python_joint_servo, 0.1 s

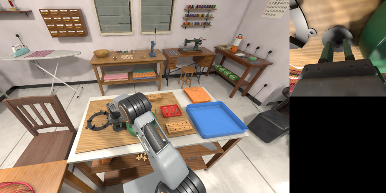R joints -19 50 84 0 46 27, 560 176 46, -1 0 -100, -14 -99 0, 30. Torso joints 506. Base. Camera 21 140 744, 73 -24 -64, -31 -95 0
arm.servo_j([-0.337, 0.880, 1.460, 0.001, 0.808, 0.476])
arm.gripper.move(0.030)
torso.move(0.506)
base.move(0.000, 0.000, 0.000)

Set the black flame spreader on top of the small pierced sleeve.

arm.servo_j([-0.338, 0.894, 1.458, 0.002, 0.794, 0.476])
